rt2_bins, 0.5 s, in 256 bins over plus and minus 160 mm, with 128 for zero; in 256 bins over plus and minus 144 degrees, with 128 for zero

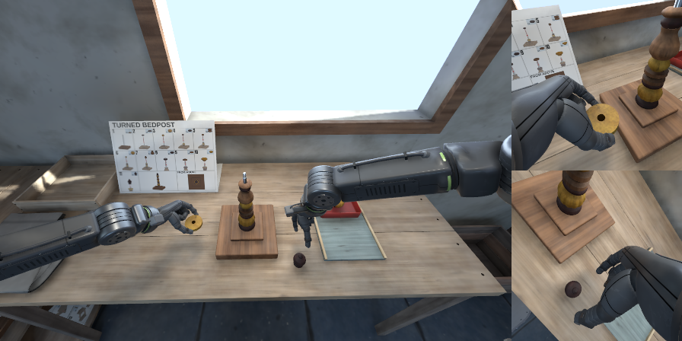R 431 -128 925, -44 -9 -89, 87 20 -45, 43, tips 13 1 104, 13 77 106, 5 37 63, -8 34 56, -18 32 50. L 469 184 931, -2 -57 -82, -100 4 0, 29, tips 12 -11 104, 12 -68 105, 5 -37 56, -8 -35 50, -18 -34 45. Base. Head 0 42. Camera 137 1 1434, 74 0 -67, 0 -100 0

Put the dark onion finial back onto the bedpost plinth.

0 121 124 82 128 128 128 116 128 128 128 128 128 128 128 128 128 128 128 128 128 128 128 158 97 212 128 128 129 211 128 128 128 128 128 128 128 128 128 128 128 128 128 128 128 128 128 128 128 128
